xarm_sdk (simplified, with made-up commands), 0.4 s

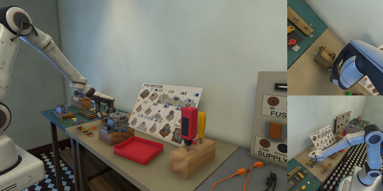R 652 49 35, 4 -22 -97, 97 -21 9, 0, tips 24 54 155, 26 78 157, 9 61 100, -14 57 89, -30 56 80. Base. Camera -80 -742 366, 81 56 -17, 57 -82 -1
arm.set_servo_cartesian([651.9, 48.8, 34.7, 175.0, 12.1, 76.9])
arm.set_gripper_position(0)
arm.move_thumb(24.2, 54.5, 154.7)
arm.move_index(26.3, 78.0, 156.6)
arm.move_middle(9.4, 61.1, 99.5)
arm.move_ring(-13.7, 57.1, 89.1)
arm.move_little(-29.9, 55.9, 80.4)
base.move(0.0, 0.0, 0.0)

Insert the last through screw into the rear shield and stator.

arm.set_servo_cartesian([651.6, 48.9, 40.2, 175.0, 12.1, 76.9])
arm.move_thumb(25.1, 57.6, 153.3)
arm.move_index(26.4, 76.3, 155.6)
arm.move_middle(9.4, 62.1, 97.1)
arm.move_ring(-13.8, 58.1, 86.4)
arm.move_little(-29.9, 56.8, 78.1)
base.move(-0.1, -0.2, 0.0)
